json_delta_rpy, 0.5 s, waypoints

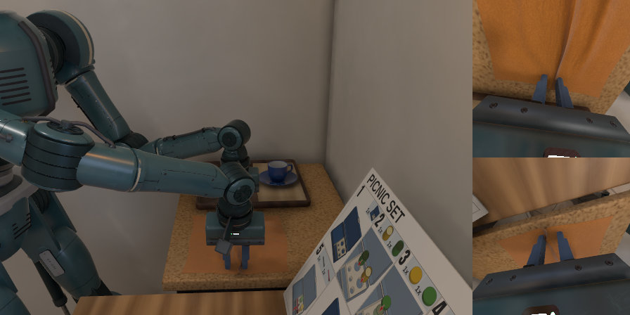R 544 -33 15, -5 25 -97, -98 -20 0, 24. L 503 165 13, 0 0 -100, -98 -18 0, 17. Camera 719 -799 549, -20 91 -36, 98 21 -2

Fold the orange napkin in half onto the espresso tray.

{"right": {"position": {"x": -0.1, "y": -0.3, "z": -5.0}, "rotation": {"roll": -0.5, "pitch": 0.2, "yaw": 0.1}, "grip": 0.05}, "left": {"position": {"x": 0.2, "y": 0.4, "z": -4.3}, "rotation": {"roll": -0.2, "pitch": 0.2, "yaw": 0.2}, "grip": 0.04}}
